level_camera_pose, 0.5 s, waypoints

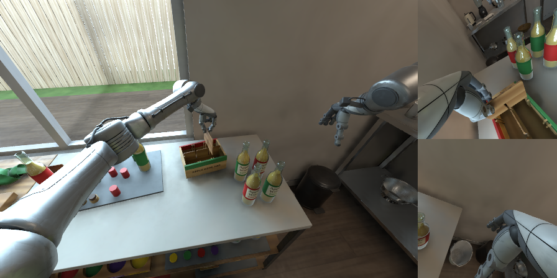R 438 356 459, -1 100 0, 22 1 98, 104, tips 9 -10 133, 25 112 135, 7 113 135, -11 113 131. L -12 486 637, -9 99 -6, -95 -10 -31, 0, tips 17 -42 134, 25 -57 134, 7 -57 133, -11 -44 72. Base. Camera 1488, 0 65 76, 100 0 0
R609589365499600500522501598104t500500500i500500500m500500500r500500500 L497622409491599494405490469000t500500500i500500500m500500500r500500500 B500500500

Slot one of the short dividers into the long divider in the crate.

L497629409t505476490i497512494m499510494
